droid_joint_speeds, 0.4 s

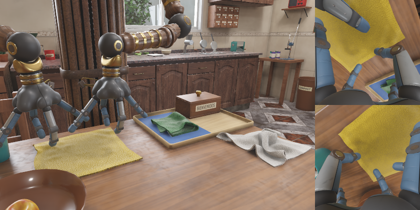R joints 86 50 -130 105 40 -70 23, 437 -307 77, 0 6 -100, 95 32 2, 62, tips 0 -41 179, 145 0 159, 0 41 179, -145 0 159. L joints 29 29 -101 90 28 -82 79, 443 -92 76, 2 -6 -100, -99 -14 -1, 62, tips 0 41 179, 142 0 161, 0 -41 179, -144 0 160. Torso joints 608. Base. Camera 1167 -307 389, -83 47 -30, 49 87 0

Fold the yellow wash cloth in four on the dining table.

[-0.02, -0.06, 0.07, -0.07, 0.05, -0.06, 0.09, 0.68, 0.000, 0.000, 0.000, 0.000, 0.000, 0.000, 0.000, 0.000, 0.000, 0.000, 0.000, 0.000, 0.02, -0.08, 0.08, -0.03, -0.04, -0.02, 0.17, 0.68, 0.000, 0.000, 0.000, 0.001, 0.000, -0.003, 0.000, 0.000, 0.000, 0.000, 0.000, 0.000, 0.000, 0.000, 0.000, 0.000]
